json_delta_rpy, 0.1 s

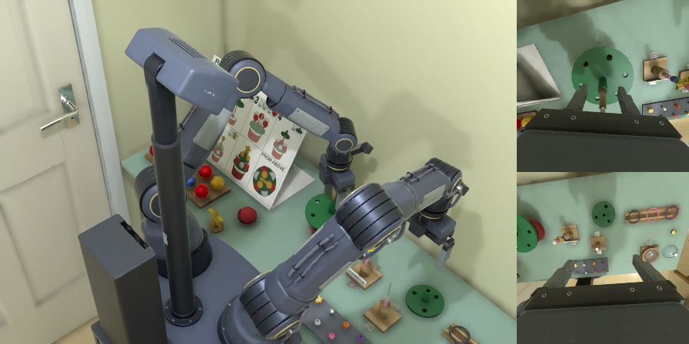R 445 -277 280, 0 0 -100, -2 -100 0, 110. L 498 38 151, 0 0 -100, -29 -96 0, 55. Base. Camera -499 -785 1497, 47 54 -70, 76 -65 2

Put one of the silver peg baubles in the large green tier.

{"left": {"position": {"x": -0.5, "y": 0.2, "z": 14.5}}}
